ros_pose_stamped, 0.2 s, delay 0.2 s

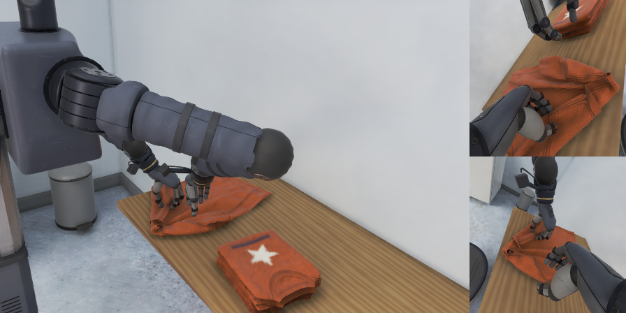R 381 -77 113, 0 0 -100, 41 91 0, 38, tips 15 20 125, 21 73 125, 4 74 125, -13 74 121, -28 76 110. L 395 98 21, 0 0 -100, -77 64 0, 23, tips 15 -27 124, 21 -64 125, 4 -65 125, -13 -63 122, -28 -65 109. Base. Camera -174 -947 769, 57 70 -43, 79 -60 6
right_pose: {position: {x: 0.3810, y: -0.0772, z: 0.1133}, orientation: {x: 0.212, y: 0.977, z: 0.001, w: 0.000}}
right_gripper: {position: 0.0384}
right_thumb: {thumb_x: 0.0152, thumb_y: 0.0201, thumb_z: 0.1246}
right_index: {index_x: 0.0209, index_y: 0.0734, index_z: 0.1254}
right_middle: {middle_x: 0.0039, middle_y: 0.0736, middle_z: 0.1248}
right_ring: {ring_x: -0.0129, ring_y: 0.0741, ring_z: 0.1214}
right_little: {little_x: -0.0279, little_y: 0.0763, little_z: 0.1096}
left_pose: {position: {x: 0.3948, y: 0.0981, z: 0.0215}, orientation: {x: 0.425, y: -0.905, z: 0.001, w: 0.001}}
left_gripper: {position: 0.0226}
left_thumb: {thumb_x: 0.0153, thumb_y: -0.0267, thumb_z: 0.1242}
left_index: {index_x: 0.0208, index_y: -0.0636, index_z: 0.1250}
left_middle: {middle_x: 0.0045, middle_y: -0.0650, middle_z: 0.1250}
left_ring: {ring_x: -0.0127, ring_y: -0.0626, ring_z: 0.1219}
left_little: {little_x: -0.0279, little_y: -0.0654, little_z: 0.1092}
base: {forward: 0.0000, left: 0.0000, turn_left: 0.000}

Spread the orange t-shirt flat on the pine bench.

right_pose: {position: {x: 0.3811, y: -0.0772, z: 0.1133}, orientation: {x: 0.212, y: 0.977, z: 0.001, w: 0.000}}
right_thumb: {thumb_x: 0.0153, thumb_y: 0.0198, thumb_z: 0.1246}
right_index: {index_x: 0.0209, index_y: 0.0737, index_z: 0.1254}
right_middle: {middle_x: 0.0039, middle_y: 0.0736, middle_z: 0.1246}
right_ring: {ring_x: -0.0129, ring_y: 0.0740, ring_z: 0.1214}
right_little: {little_x: -0.0278, little_y: 0.0761, little_z: 0.1096}
left_pose: {position: {x: 0.3949, y: 0.0982, z: 0.0215}, orientation: {x: 0.425, y: -0.905, z: 0.001, w: 0.001}}
left_gripper: {position: 0.0114}
left_thumb: {thumb_x: 0.0154, thumb_y: -0.0328, thumb_z: 0.1242}
left_index: {index_x: 0.0208, index_y: -0.0575, index_z: 0.1250}
left_middle: {middle_x: 0.0035, middle_y: -0.0586, middle_z: 0.1250}
left_ring: {ring_x: -0.0127, ring_y: -0.0531, ring_z: 0.1219}
left_little: {little_x: -0.0274, little_y: -0.0574, little_z: 0.1092}
base: {forward: -0.0002, left: 0.0000, turn_left: 0.000}
